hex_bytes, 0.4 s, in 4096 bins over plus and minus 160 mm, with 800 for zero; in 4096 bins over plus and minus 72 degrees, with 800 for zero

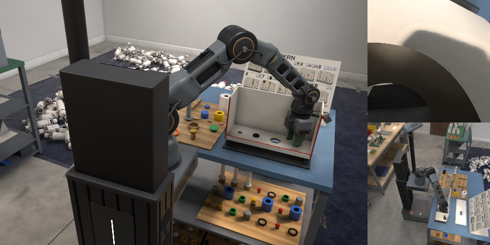R 435 621 1019, -1 100 0, 17 0 -98, 34. Base. Camera 701, 2 48 88, 100 -3 0

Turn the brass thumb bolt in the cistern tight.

8268647FC7F980331FBF0800800800
